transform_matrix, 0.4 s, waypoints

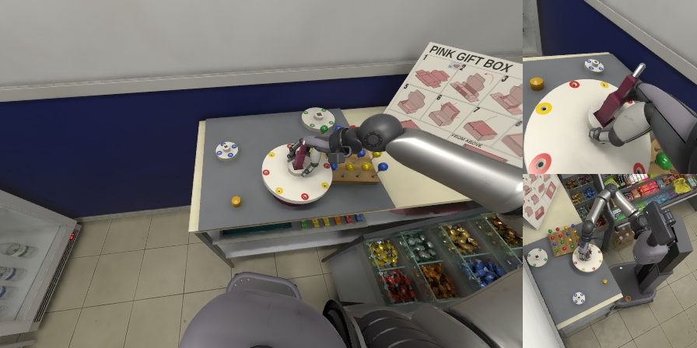R 426 -40 113, -26 31 -91, 77 64 0, 42, tips 13 11 104, 19 65 105, 4 65 105, -8 37 46. Base. Head 9 56. Camera 121 9 511, 55 9 -83, 16 -99 0
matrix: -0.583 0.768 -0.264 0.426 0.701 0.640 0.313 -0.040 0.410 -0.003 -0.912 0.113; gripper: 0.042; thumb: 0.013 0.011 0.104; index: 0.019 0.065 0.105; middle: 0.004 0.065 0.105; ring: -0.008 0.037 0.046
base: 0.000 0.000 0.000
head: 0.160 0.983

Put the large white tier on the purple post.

matrix: -0.583 0.769 -0.264 0.426 0.702 0.640 0.314 -0.040 0.410 -0.003 -0.912 0.101; gripper: 0.027; thumb: 0.016 0.046 0.093; index: 0.017 0.046 0.100; middle: 0.004 0.047 0.099
